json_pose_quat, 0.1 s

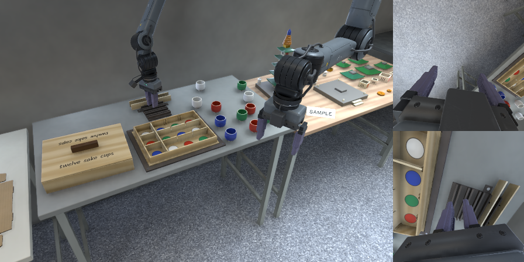R 282 -450 76, 0 0 -100, 6 -100 0, 22. L 415 207 268, 0 0 -100, 0 -100 0, 94. Base. Camera 1028 411 770, -62 -50 -61, -62 78 0
{"right": {"position": [0.282, -0.450, 0.076], "rotation": [0.001, 1.000, 0.030, 0.001], "gripper": 0.022}, "left": {"position": [0.415, 0.207, 0.268], "rotation": [0.000, 1.000, 0.000, 0.000], "gripper": 0.094}, "base": [0.000, 0.000, 0.000]}

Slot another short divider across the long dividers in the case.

{"right": {"position": [0.262, -0.475, 0.076], "rotation": [0.002, 0.999, -0.053, 0.001]}}
